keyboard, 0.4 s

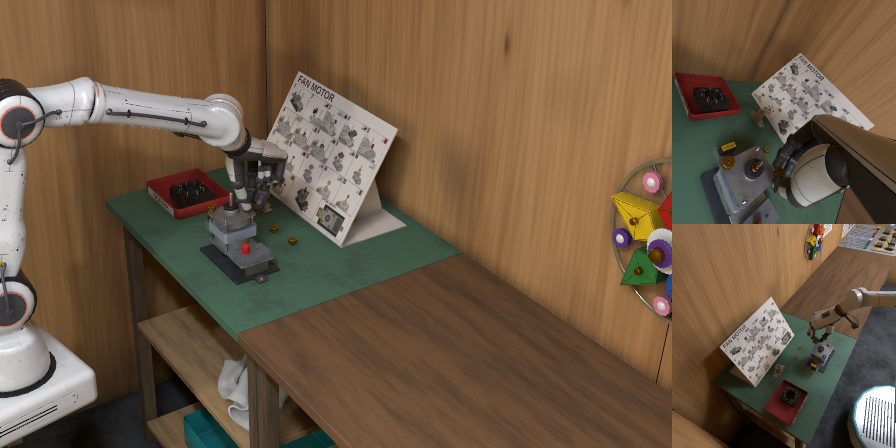R -168 1069 1985, 2 100 3, 45 -4 89, 8, tips 22 51 176, 34 81 178, 9 79 177, -15 61 80, -31 59 73. Camera 1217, 1 49 87, 100 -2 0

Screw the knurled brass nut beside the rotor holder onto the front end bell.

> f4 w1 x8
